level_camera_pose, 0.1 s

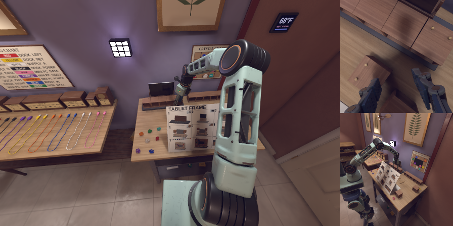R 62 587 638, -18 98 14, 60 0 80, 57. Base. Camera 706, 0 74 67, 100 0 0
R515647409482598514560500580057 B500500500

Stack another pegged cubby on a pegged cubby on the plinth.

R512648406482598507535500594072
